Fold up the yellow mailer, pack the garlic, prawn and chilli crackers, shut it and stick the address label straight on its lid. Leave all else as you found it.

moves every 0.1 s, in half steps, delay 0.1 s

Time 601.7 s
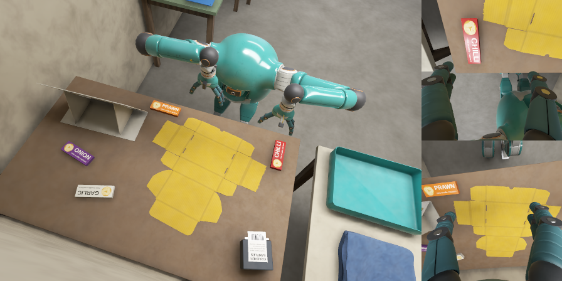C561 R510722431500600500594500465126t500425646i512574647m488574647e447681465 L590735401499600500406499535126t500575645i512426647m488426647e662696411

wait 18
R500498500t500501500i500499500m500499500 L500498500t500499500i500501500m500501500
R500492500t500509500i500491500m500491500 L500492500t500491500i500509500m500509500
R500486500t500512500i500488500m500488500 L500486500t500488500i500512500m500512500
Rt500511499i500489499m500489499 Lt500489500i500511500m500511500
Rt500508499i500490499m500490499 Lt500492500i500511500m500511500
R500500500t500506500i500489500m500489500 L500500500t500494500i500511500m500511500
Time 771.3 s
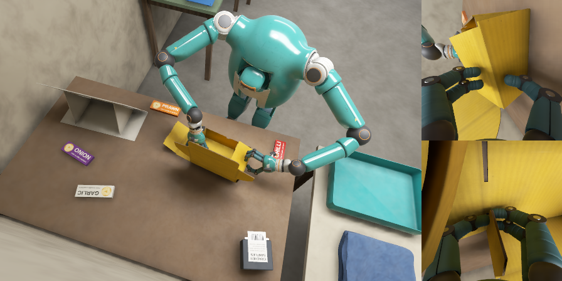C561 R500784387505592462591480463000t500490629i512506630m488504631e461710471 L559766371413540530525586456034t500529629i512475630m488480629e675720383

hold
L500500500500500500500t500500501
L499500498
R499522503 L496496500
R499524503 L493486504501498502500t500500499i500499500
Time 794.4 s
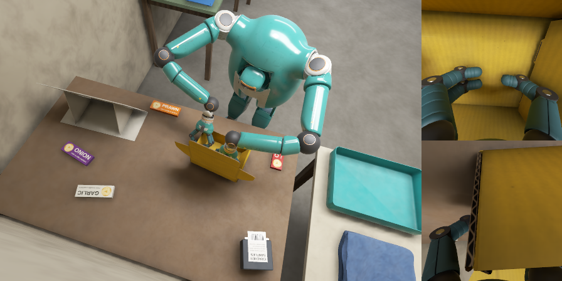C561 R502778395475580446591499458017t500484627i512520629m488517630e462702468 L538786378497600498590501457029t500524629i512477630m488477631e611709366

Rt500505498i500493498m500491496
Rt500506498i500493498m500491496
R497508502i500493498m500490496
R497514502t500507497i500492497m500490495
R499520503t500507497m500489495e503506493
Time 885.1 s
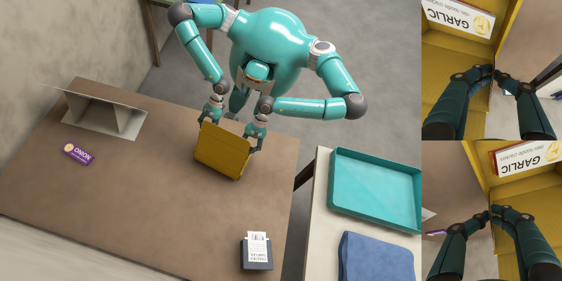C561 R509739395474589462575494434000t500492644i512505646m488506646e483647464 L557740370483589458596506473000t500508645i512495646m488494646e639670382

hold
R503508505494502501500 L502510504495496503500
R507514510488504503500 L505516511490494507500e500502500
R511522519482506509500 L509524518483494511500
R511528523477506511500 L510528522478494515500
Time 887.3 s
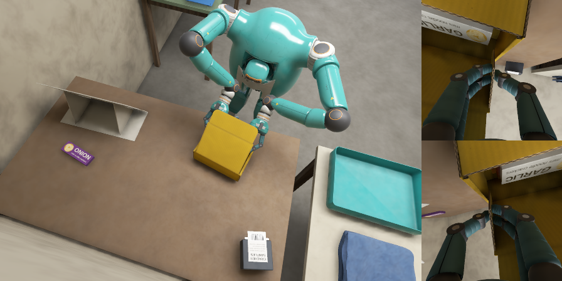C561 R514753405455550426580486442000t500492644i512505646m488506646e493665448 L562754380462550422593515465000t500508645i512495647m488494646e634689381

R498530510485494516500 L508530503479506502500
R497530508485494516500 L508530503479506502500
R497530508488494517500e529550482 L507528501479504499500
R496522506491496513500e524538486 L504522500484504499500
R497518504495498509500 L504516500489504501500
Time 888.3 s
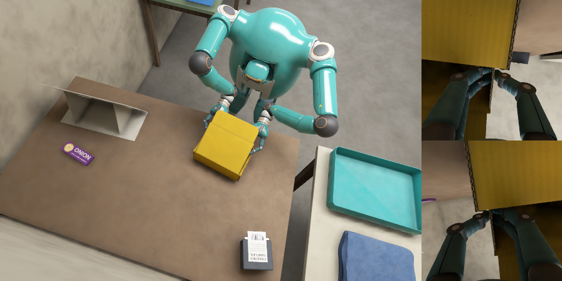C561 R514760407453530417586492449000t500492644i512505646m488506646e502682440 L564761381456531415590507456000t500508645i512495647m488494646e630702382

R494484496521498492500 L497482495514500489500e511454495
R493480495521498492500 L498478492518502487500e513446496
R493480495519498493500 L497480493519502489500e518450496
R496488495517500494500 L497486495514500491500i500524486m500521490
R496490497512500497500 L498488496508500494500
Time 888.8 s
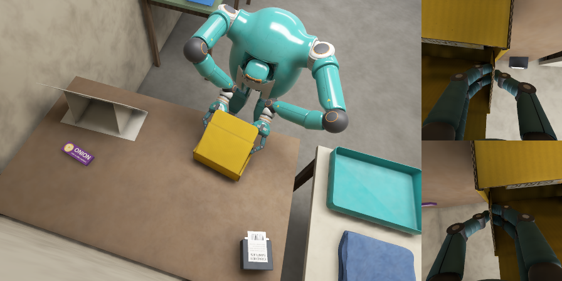C561 R513755406457545422586495450000t500492644i512505646m488506646e498669444 L564756380459545421590504456000t500508645i512495647m488494646e633691381

R497498499
L500500500504500498500
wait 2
Rt500520489i500486493m500484493 Lt500479488i500519490m500516493
Rt500507497i500495498m500494498 Lt500493497i500507497m500506498
Rt500499500i500501500m500501500 Lt500501500i500499500m500499500
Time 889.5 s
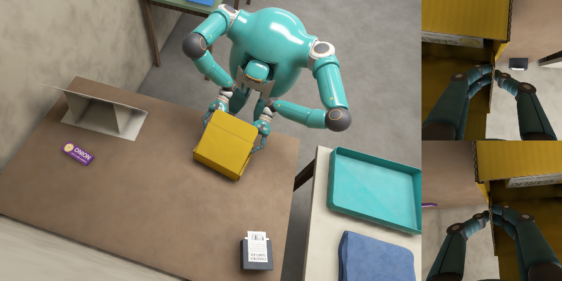C561 R513754406457547423586496450000t500492644i512506646m488506646e496665446 L564755379460548422590504456000t500508645i512495647m488494646e634688380

Rt500498500i500502500m500502500 Lt500502500i500498500m500498500
Rt500497500i500503500m500503500 Lt500502500i500496500m500497500
Rt500496500i500504500m500503500 Lt500503499i500495500m500496500
Rt500487500i500513500m500513500 Lt500512499i500487500m500488500
Rt500487500i500515500m500514500 Lt500514499i500488500
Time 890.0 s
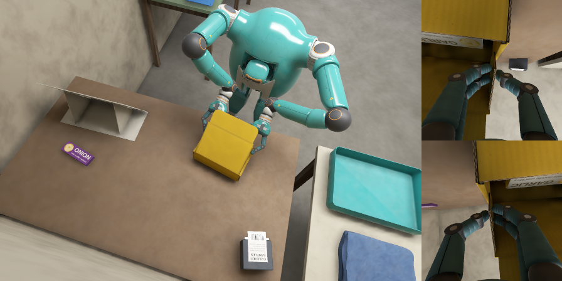C561 R513755406457548423586496449004t500488645i512509646m488510646e496665446 L564755379460549422590504456004t500513646i512491647m488491646e634688380

Lt500509500m500491500
Rm500506500 Lt500502500
Lt500498501i500498500
hold
Lt500499500
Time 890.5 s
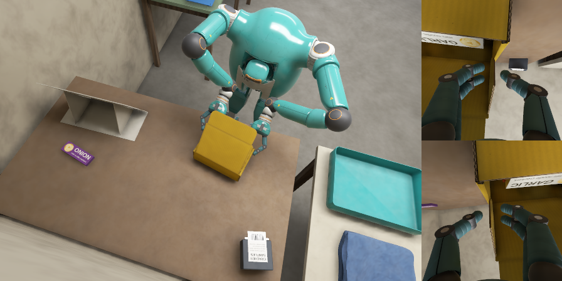C561 R513754406457548423586496449031t500475645i512524646m488524646e496665446 L564755379460549422590504456027t500523645i512479647m488479646e634688380

hold
R502500504 L501500502
R508496516498500501500 L508496516496500502500
R517492532495500503500 L517492532493500503500
R523488542491500504500e528524484 L523490542491500504500
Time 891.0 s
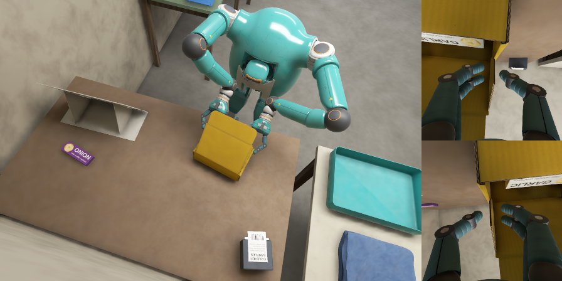C561 R514754408457547423586496449032t500475645i512524646m488524646e496665446 L565754382459547422590504456026t500522645i512479647m488479646e634689381

R523488547489500505500e531526481 L525490543492500506500e477518502
R508494536 L523496524e459476502
R488500521 L522500500498502501500e440426505
R470500512502498499500 L525502483502502499500e412382520
R462504509503498496500 L529504473505500497500e407378534
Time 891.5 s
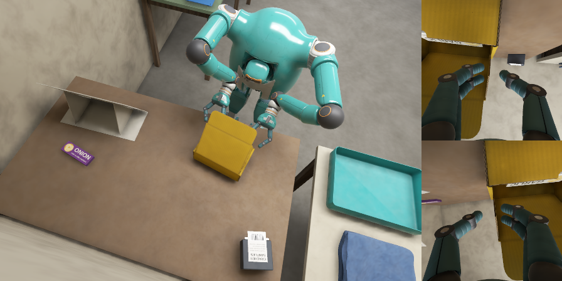C561 R515752417456542420586496450032t500475645i512524646m488524646e500669443 L572753387456542420589505454026t500522645i512479647m488479646e625685381

R460502508503498496500 L531500467505500497500e436402533
R460506508505498496500e455486526 L532504469507500497500e497446512
R463500502510494493500e436472547 L525500468513504496500e568458494
R465496497517490485500e419450572 L517496467523508493500e624452494
R466492494522486481500e416440592 L512492470528512493500e640446505
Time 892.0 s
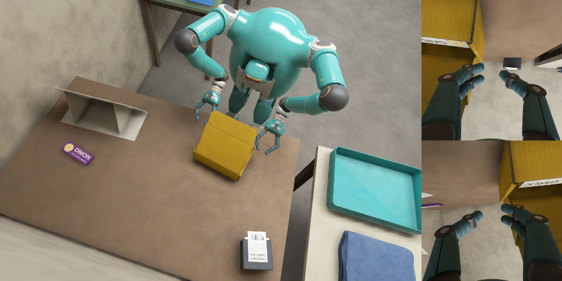C561 R505752419462549422588494453032t500475645i512524646m488524646e488664451 L579753379455550425587506452026t500522645i512479647m488479646e619663386

R470492492524484480500e421442603 L509490473530516492500e633450518
R471492490524484480500e432452604 L507492474531518491500e619460529
R471492490523484478500e447460601 L507492472531516491500e599468530
R473492491521486479500e460470588 L506492475528514493500e575478526
R477494493520488481500e474480566 L506494479526512494500e550486525
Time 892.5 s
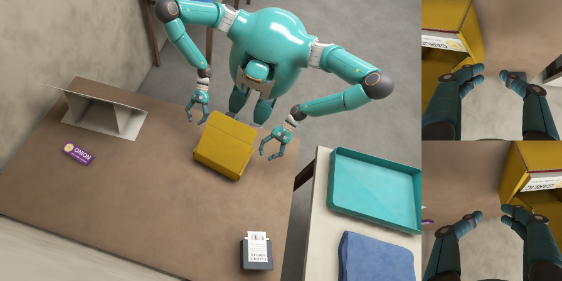C561 R497751417484570430592485463032t500475645i512524646m488524646e469651477 L581751371452571448581514444026t500522645i512479647m488479646e652651391

R486494494514492487500e485486543 L501494484519510498500e528490513
R494498496506496495500 L501498493
hold
hold
Rt500496500i500499500m500499500
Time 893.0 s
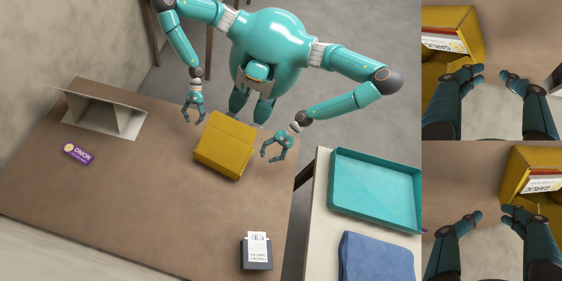C561 R494750416493576436592481467032t500475645i512524646m488524646e466648486 L582751369451577459578519441026t500522645i512479647m488479646e659649394

Rt500476501i500486499m500486499
Rt500474501
Rt500483501i500486498m500485498
Rt500490501i500488497m500488497
Rt500493502
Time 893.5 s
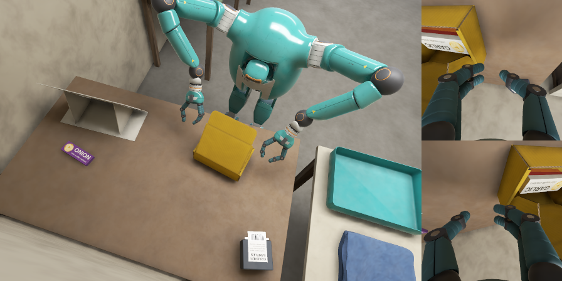C561 R494750416493576436592481467041t500451646i512510645m488509645e466648486 L582751369451577459578519441026t500522645i512479647m488479646e659649394

Rt500493501
Rt500492500
Rt500492500i500499500
Rt500492500
Rt500492500
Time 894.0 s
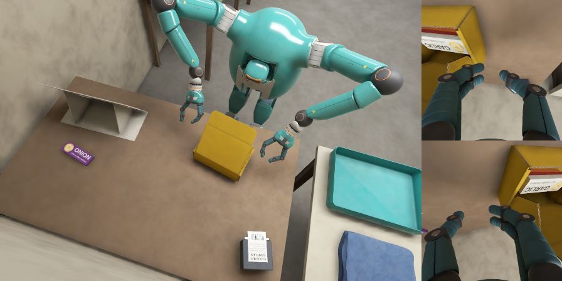C561 R494750416493576436592481467047t500439648i512503643m488503643e466648486 L582751369451577459578519441026t500522645i512479647m488479646e659649394

Rt500492499
Rt500491498
Rt500490497
Rt500491497 Le513512500
Rt500491497 Le531526500
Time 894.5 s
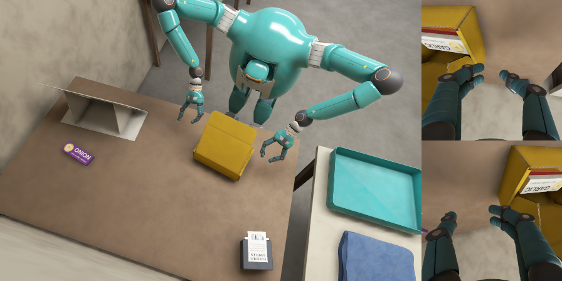C561 R494750416493576436592481467061t500425645i512503643m488503643e466648486 L582751369451577459578519441026t500522645i512479647m488479646e659649394

Rt500493497 L500500500e535536499
Rt500497498 Le533536500
Le536538500
Le534536501
Rt500499500 L501500497498500501500e530536501
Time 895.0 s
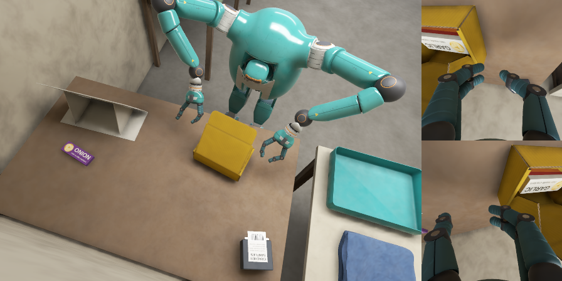C561 R494750416492576436592481467068t500418642i512503643m488503643e466648486 L582751369451577459579519441026t500522645i512479647m488479646e668658394

Le527536500
Le528534502
Rt500501500 Le526534503
L500498500e521532503
Le519532502
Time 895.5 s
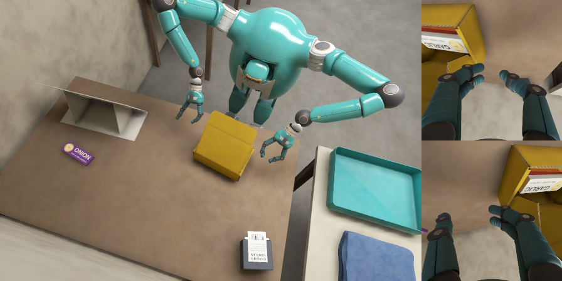C561 R494750416493576436592481467068t500417642i512503643m488503643e466648486 L582751369451577459579519441026t500522645i512479647m488479646e675667394

Rt500499500 Le520532504
Le515530504
Le515532504
Rt500502501 Le515536504
Le515536504
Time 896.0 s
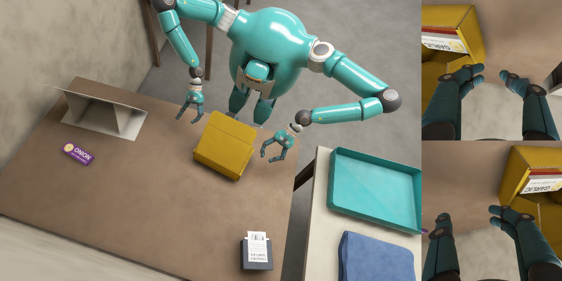C561 R494750416493576436592481467069t500417642i512503643m488503643e466648486 L582751369451577459579519441026t500522645i512479647m488479646e679676395

Rt500501500 L499498498e513536505
Rt500499499 Le513536505
Le512534506
Le509540505
L500500500498500501500e508544507
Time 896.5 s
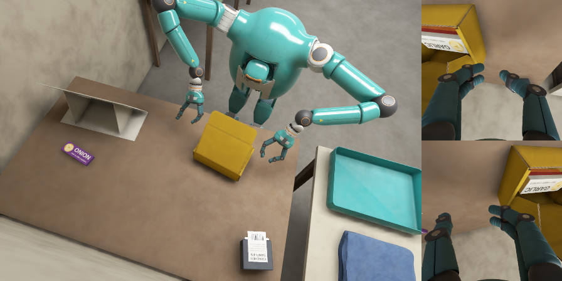C561 R494750416493576436592481467068t500417642i512503643m488503643e466648486 L582751369451577459578519441026t500522645i512479647m488479646e683686396

L500500500e508544507
Le506546508
L499500498e504550509
R503484505504508494500 L493496486507500501500e496534502
R505468515511518486500e510466522 L485494469519500502500
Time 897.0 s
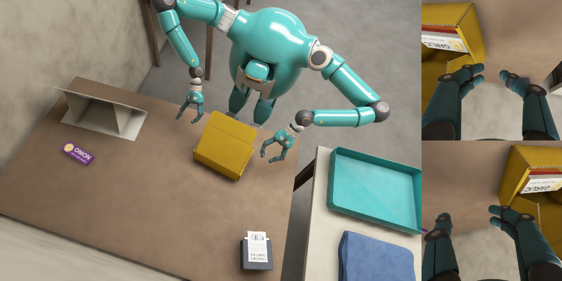C561 R494750416493577436592481466069t500417642i512503643m488503643e466648486 L582751369451577460578519441026t500522645i512479647m488479646e685698398

R507452519517526481500e523446529 L476488451527500505500e488496488
R508444521518530478500e539430526 L470486443533500504500e461500474
R510440520518534478500e542432531 L469484440535500503500e451504468
R512442516520536477500e530454530 L466492439538500504500
R517434503518540478500e521462530 L463482433538502506500
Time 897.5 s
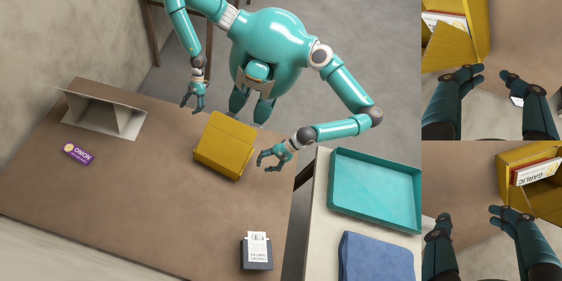C561 R497737422493587451574471439069t500417642i512503643m488503643e473633493 L575748356448584483577538449026t500522645i512479647m488479646e677700393

R521432497518544478500e510482520 L462486432539502508500
R531434485519552480500e505494497 L458504436537504507500
R540428467518560482500e514498469 L453518440530506508500
R547428455518564482500e523500447 L451544453520508510500
R550430447516566483500e537494438 L450568466508512512500
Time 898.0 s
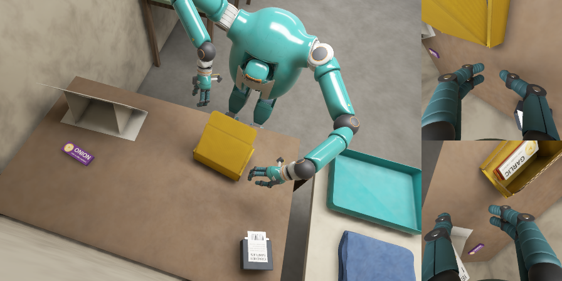C561 R505717418491595469531473409069t500417642i512503643m488503643e477628495 L562749340442580514571559461026t500522645i512479647m488479646e653705384

R557440439515566486500 L448578481499512512500
R564454431514562487500 L446578495494512512500
R570472424511558486500 L445570511495510509500
R574488418506552486500e582512412 L444552527496506506500
R577500416506542488500e583524413 L453532532
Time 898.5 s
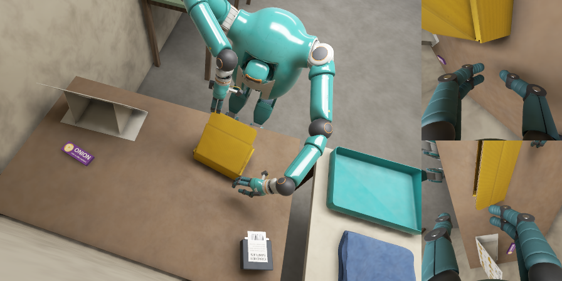C561 R522705400492599487472486405069t500417642i512503643m488503643e492627474 L547768339436573522560566454026t500522645i512479647m488479646e631715385

R580506417506532490500e580538417 L470516526
R582512421507520492500e582552421 L485506514
R577516425506508495500e583560424
R561516442505502496500
R542510462501500497500 L500498500
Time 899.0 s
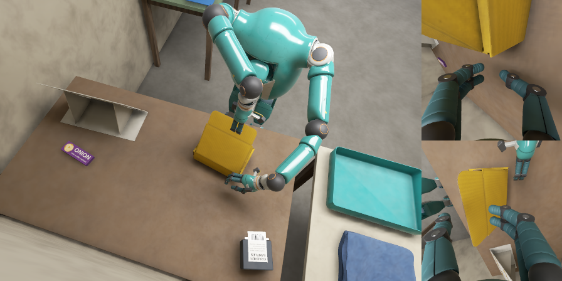C561 R543707379498600497452496413069t500417642i512503643m488503643e515639451 L541771344436573522559566454026t500522645i512479647m488479646e629719387

R520504481
R505502493500500500500
hold
hold
hold
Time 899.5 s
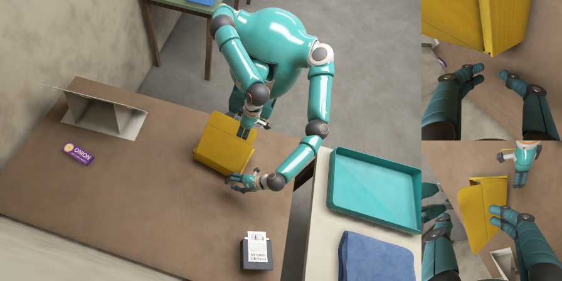C561 R547708375499600497451497413069t500417642i512503643m488503643e522645446 L541771344435573521559566453026t500522645i512479647m488479646e629719387

hold
hold
R504510503 L503500507
R509520505502500499500 L506500517
R512530506505500497500 L508500521
R513538505505500497500 L508498521
